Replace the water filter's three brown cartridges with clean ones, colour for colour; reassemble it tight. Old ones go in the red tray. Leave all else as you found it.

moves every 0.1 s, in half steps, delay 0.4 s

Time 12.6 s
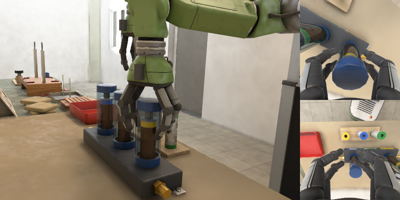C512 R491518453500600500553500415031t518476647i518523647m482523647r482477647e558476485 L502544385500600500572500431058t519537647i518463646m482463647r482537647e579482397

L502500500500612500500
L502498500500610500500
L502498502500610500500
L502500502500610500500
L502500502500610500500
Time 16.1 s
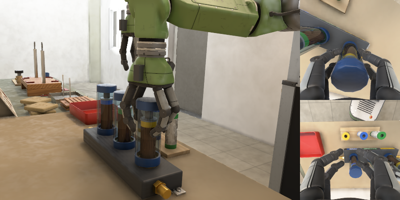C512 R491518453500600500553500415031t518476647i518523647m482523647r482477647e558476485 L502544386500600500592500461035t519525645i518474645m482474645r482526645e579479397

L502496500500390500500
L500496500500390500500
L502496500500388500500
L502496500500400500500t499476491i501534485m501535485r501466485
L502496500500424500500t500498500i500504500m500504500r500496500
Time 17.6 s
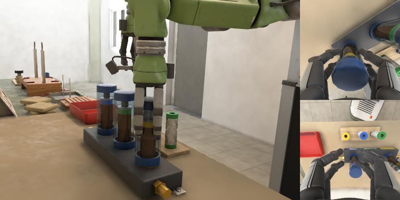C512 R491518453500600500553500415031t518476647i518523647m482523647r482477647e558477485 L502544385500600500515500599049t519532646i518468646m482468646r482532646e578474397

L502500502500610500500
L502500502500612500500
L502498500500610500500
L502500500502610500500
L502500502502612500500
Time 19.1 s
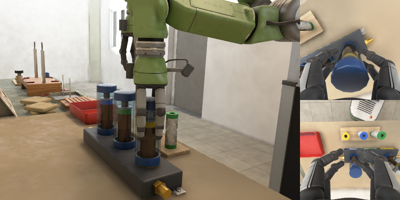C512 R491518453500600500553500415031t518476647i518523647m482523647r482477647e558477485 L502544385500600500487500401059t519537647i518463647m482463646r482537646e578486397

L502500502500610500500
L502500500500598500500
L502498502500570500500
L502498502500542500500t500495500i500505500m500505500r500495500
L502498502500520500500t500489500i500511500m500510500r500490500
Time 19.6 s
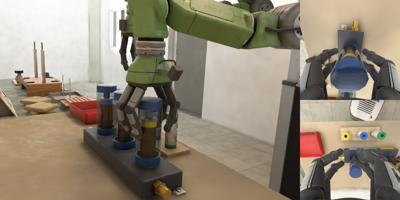C512 R491518453500600500553500415031t518476647i518523647m482523647r482477647e558477485 L502544385500600500408500462059t519537647i518463647m482463646r482537646e578490397

L502500500t500488500i500512500m500512500r500488500
L502500500500502500500t500491498i500514497m500514497r500486497
Lt500476491i500534486m500535486r500466486
Lt500462480i500552468m500552468r500449469
Lt500458476i500555462m500555462r500445462
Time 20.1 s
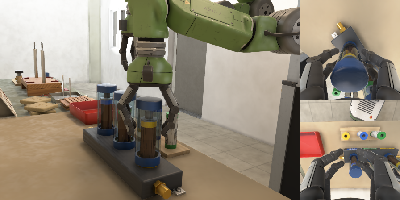C512 R491518453500600500553500415031t518476647i518523647m482523647r482477647e558477485 L502544386500600500400500509046t519530647i518469647m482469647r482531646e578492397

Lt499460477r500446463
L502496500500494500500m500554464
L502496500500458500500r500446464
L502496500500414500500
L502494500498392502500
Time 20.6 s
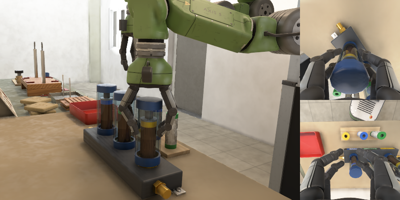C512 R491518453500600500553500415031t518476647i518523647m482523647r482477647e558477485 L502545386500600500400500510035t520525645i518474645m482474645r482526645e578492397

L502494502498390500500
L502496502500390500500
L502496500500388500500
L502494502498390500500
L502494502498390500500
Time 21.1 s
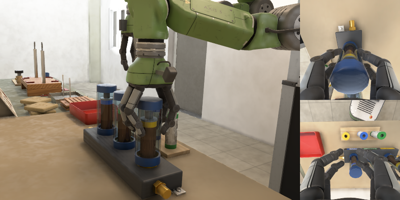C512 R491518453500600500553500415031t518476647i518523647m482523647r482477647e558477485 L502544386500600500420500440035t520525645i518474645m482474645r482526645e578489397

L502496500500390500500
L502496500500390500500
L500494502498390500500
L500494502498388500500
L500496500500388500500
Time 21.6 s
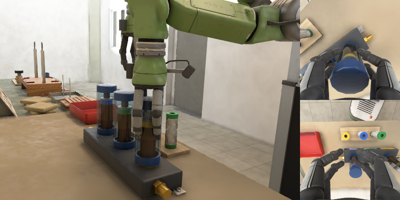C512 R491518453500600500553500415031t518476647i518523647m482523647r482477647e558477485 L502544385500600501512501401035t520524645i518474645m482474645r482525645e579484397

L500496500500390500500
L500494500500390500500e496494499
L500494500500390500500e496500499
L500496500500388500500e496502499
L500496500500390500500e496500499
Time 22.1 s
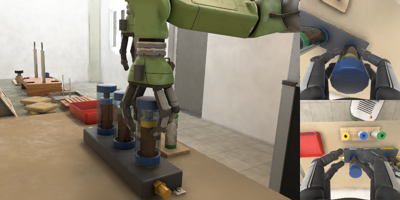C512 R491518453500600500553500415031t518476647i518523647m482523647r482477647e558477485 L502544386500600500592500461035t520525645i518474645m482474645r482526645e579479397

L502494500500390500500
L502494500500390500500
L502496500500390500500
L502496500500392500500t499468485i501547474m501547474r501454474
L502494500500412500500t499487496i500521494m500521494r500480494
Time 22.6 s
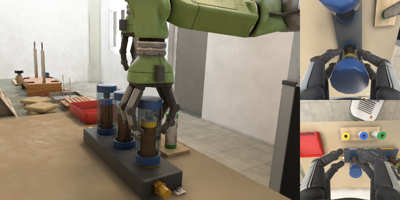C512 R491518453500600500553500415031t518476647i518523647m482523647r482477647e558477485 L502544386500600500580500560035t520525645i518474645m482474645r482526645e579479397

L502496500500436500500t500501500i500500501m500500501r500500501
L502496500500464500500t500501500i500499500m500499500r500501500
L502498500500486500500t500501500i500499500m500499500
L502498500500500500500t500501499i500498499m500499499r500500499
L502498502500510500500t500504500i500495500m500496500r500504500
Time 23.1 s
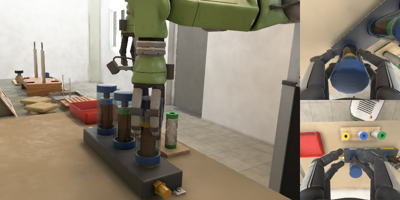C512 R491518453500600500553500415031t518476647i518523647m482523647r482477647e558477485 L502544386500600500505500600038t520526645i518473646m482473646r482527646e579475397

L502498502502548500500t499508500i500491500m500491500r500508500
L502500502502588500500t499509501m500491500r500509500
L502500500500606502500t499505501i500496500m500495500r500505500
L502500502500610500500
L502500502500612500500r500500501
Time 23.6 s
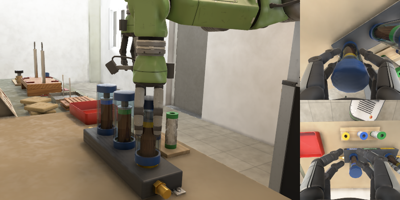C512 R491518453500600500553500415031t518476647i518523647m482523647r482477647e558477485 L502543386501600500515500599049t520532645i518468646m482468646r482532646e578475397

L502500502500610500500
L502500500500610500500
L500498500500610500500
L502498502500610500500m500500501
L502500502500610500500
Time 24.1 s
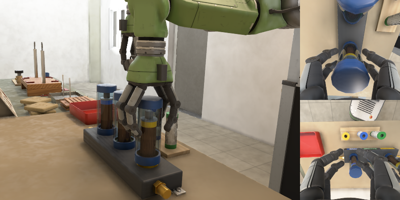C512 R491518453500600500553500415031t518476647i518523647m482523647r482477647e558477485 L502544386500600500593500538058t519537646i518463646m482463646r482538647e579479397

L502500500500610500500
L502498500500612500500
L502498502500610500500
L502500502500610500500
L502500502500612500500
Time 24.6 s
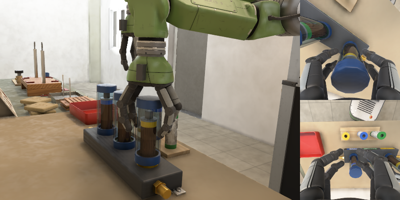C512 R491518453500600500553500415031t518476647i518523647m482523647r482477647e558477485 L502544385500600500579500439058t519537646i518463646m482463647r482537647e579483397

L502500502500610500500
L502498500500610500500
L502498500500610500500
L502500502500610500500
L502500502500610500500
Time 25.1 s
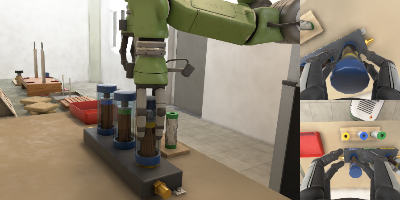C512 R491518453500600500553500415031t518476647i518523647m482523647r482477647e558477485 L502544386500600500487500401058t519537646i518463646m482463647r482537647e579487397

L502498502500610500500
L502498502500606500500
L502500500500584500500
L500498500500556500500t500498501i500502501m500502500r500498500
L502498502500530500500t500492501i500508501m500508500r500492500
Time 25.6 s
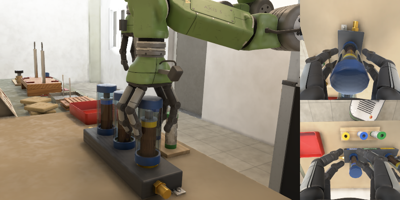C512 R491518453500600500553500415031t518476647i518523647m482523647r482477647e558477485 L502544386500600500408500462058t519537646i518463646m482463647r482537647e578491397

L502500502500512502500t500488500i500512500m500512500r500488500
Lt500495499i500507499m500507499r500493499
L502498500500500500500t500481494i500527491m500527491r500473491
Lt500467485i500546476m500546476r500455476
Lt500457475i500556461m500557461r500443461
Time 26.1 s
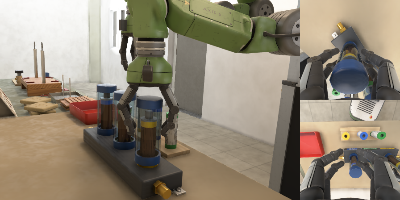C512 R491518453500600500553500415031t518476647i518523647m482523647r482477647e558477485 L502544386500600500400500509045t519530647i518469647m482469647r482531647e578493397

L500496500500494500500t499459476i500555462
L502496500500458500500t499460477m500555462r500445463
L502494500498416500500t498461478
L502494500498394500500
L502494500498390502500
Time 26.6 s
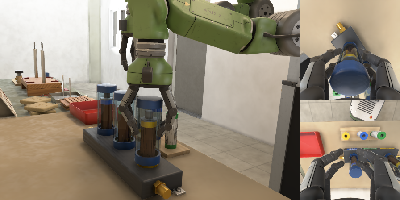C512 R491518453500600500553500415031t518476647i518523647m482523647r482477647e558477485 L502545386501600500400501507035t520525645i518474646m482474646r482526645e578493397

L502494502498390502500
L502494502500388500500
L502494502500388500500
L502494502498390500500
L500494502498390500500
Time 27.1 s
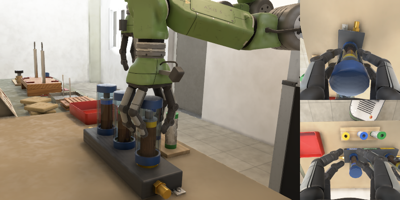C512 R491518453500600500553500415031t518476647i518523647m482523647r482477647e558477485 L502544385500600500434500425035t519525645i518474646m482473646r482526645e579489397

L500494500500390500500
L500494500500390500500
L500494500498390500500
L500494500498390500500
L500494500500390500500
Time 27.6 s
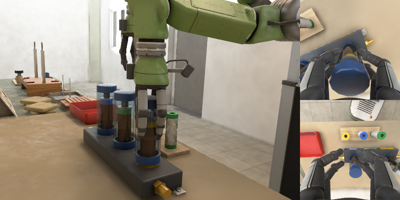C512 R491518453500600500553500415031t518476647i518523647m482523647r482477647e558477485 L502544386500600501533501405035t519525645i518474646m482473646r482526645e579484397

L500494500500388500500e494492499
L500494500500390498500e494500499
L500494500500390500500
L502494500500388500500
L502494500500388500500
